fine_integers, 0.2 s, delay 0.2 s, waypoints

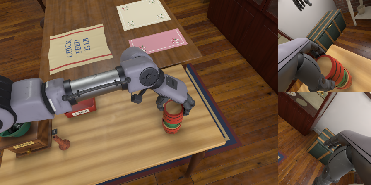R 623 -10 216, 0 0 -100, 100 0 0, 96, tips 15 -12 123, 26 105 124, 5 106 125, -16 106 122, -40 102 103. L 328 208 136, 0 0 -100, -87 50 0, 60, tips 14 -11 124, 24 -86 125, 5 -86 125, -12 -42 56, -28 -39 51. Base. Camera 172 -55 664, 12 57 -81, 93 -34 -11
62281,-967,21646,22212,22214,1,9600,1500,-1205,12306,2592,10542,12444,500,10633,12532,-1610,10618,12174,-3972,10202,10319,32756,20782,13593,15703,-27182,-4,6034,1432,-1051,12440,2405,-8595,12545,500,-8574,12519,-1173,-4242,5619,-2755,-3924,5096,0,0,0

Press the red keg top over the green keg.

62276,-956,21647,22209,22216,4,9600,1499,-1201,12307,2592,10539,12445,500,10631,12533,-1610,10615,12175,-3972,10200,10320,32553,20989,10417,15699,-27181,-11,4593,1720,-4246,11826,2308,-6937,12420,500,-6855,12181,-1148,-4151,5670,-2722,-3892,5173,-32,16,1
